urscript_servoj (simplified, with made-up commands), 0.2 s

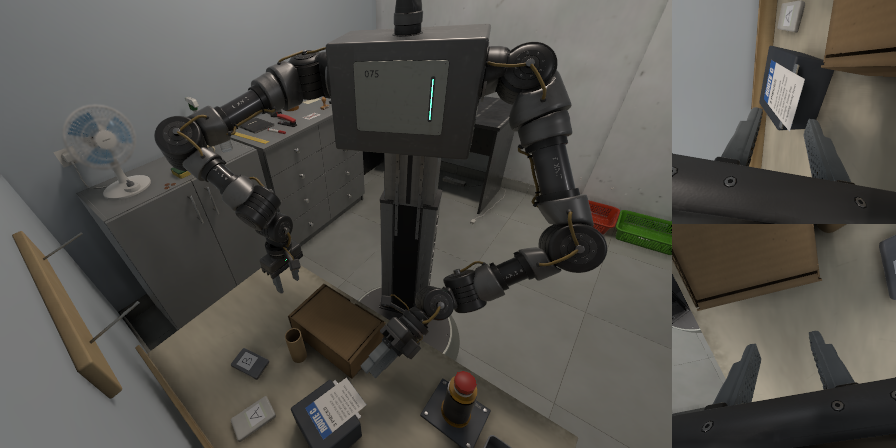R joints 81 34 -123 114 -57 -23 96, 402 -250 137, 3 -1 -100, 94 -34 3, 51. L joints 36 27 -89 88 23 -25 -40, 560 50 117, 75 -51 -42, -35 24 -91, 44. Torso joints 889. Base. Camera 907 176 831, -71 -35 -62, -37 92 -10
right: servoj([1.4147, 0.5891, -2.1445, 1.9856, -0.9984, -0.4011, 1.6673])
right: rq_move(137)
left: servoj([0.6205, 0.4728, -1.5586, 1.5285, 0.4014, -0.4408, -0.6976])
left: rq_move(153)
set_torso([0.889])
set_base([0.000, 0.000, 0.0000])

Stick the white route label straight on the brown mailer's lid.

right: servoj([1.4144, 0.5898, -2.1445, 1.9840, -0.9972, -0.4002, 1.6648])
left: servoj([0.6379, 0.3957, -1.5416, 1.3884, 0.3609, -0.3868, -0.6607])
set_base([0.000, 0.000, -0.0003])
